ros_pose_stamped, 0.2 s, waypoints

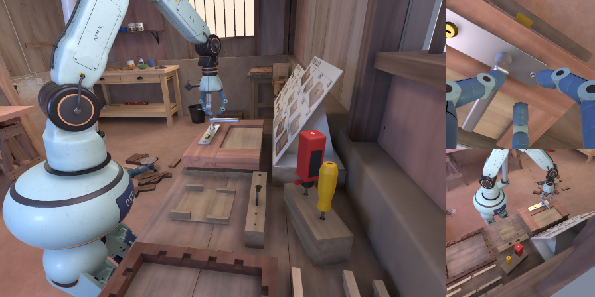R 353 299 140, 0 0 -100, 25 97 0, 38, tips 0 -27 146, 24 14 146, -23 13 147. Base. Camera 333 -657 417, 5 91 -42, 100 -8 -6
pose: {position: {x: 0.3528, y: 0.2989, z: 0.1397}, orientation: {x: -0.129, y: -0.992, z: -0.002, w: 0.001}}
gripper: {position: 0.0380}
thumb: {thumb_x: 0.0000, thumb_y: -0.0269, thumb_z: 0.1464}
index: {index_x: 0.0235, index_y: 0.0136, index_z: 0.1464}
middle: {middle_x: -0.0234, middle_y: 0.0132, middle_z: 0.1465}
base: {forward: 0.0000, left: 0.0000, turn_left: 0.000}

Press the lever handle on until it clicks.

pose: {position: {x: 0.3527, y: 0.2988, z: 0.1336}, orientation: {x: -0.128, y: -0.992, z: -0.002, w: 0.001}}
gripper: {position: 0.0381}
thumb: {thumb_x: 0.0000, thumb_y: -0.0271, thumb_z: 0.1466}
index: {index_x: 0.0240, index_y: 0.0137, index_z: 0.1466}
middle: {middle_x: -0.0240, middle_y: 0.0133, middle_z: 0.1467}
